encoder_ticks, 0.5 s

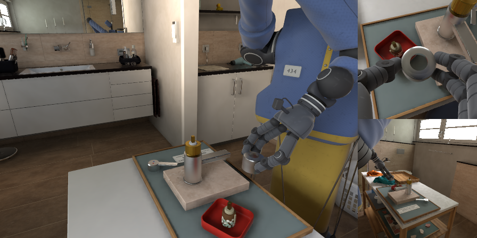R joints 131 -13 -118 130 -78 7 -8, 550 27 911, 47 -43 -77, -67 -75 1, 46, tips 0 -34 176, 15 35 178, -15 34 178. Torso joints 565. Camera 1077 259 1231, -66 -66 -35, -70 71 -1
3536,1900,704,3522,1161,2133,1961,46,0,-34,176,15,35,178,-15,34,178,565

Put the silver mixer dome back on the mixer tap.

3653,2013,634,3592,1238,2131,1869,32,0,-2,163,15,7,169,-15,7,169,565
